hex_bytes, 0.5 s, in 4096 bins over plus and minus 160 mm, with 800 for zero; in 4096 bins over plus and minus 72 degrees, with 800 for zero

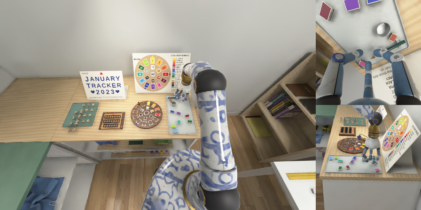R 179 688 541, 0 100 -2, -47 2 89, 30, tips 0 -23 147, 20 11 146, -20 12 147. Base. Camera 745, 0 82 57, 100 0 0

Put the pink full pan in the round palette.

56483D8AF7FF7F77D4CA5800800800800800800800800800800800800
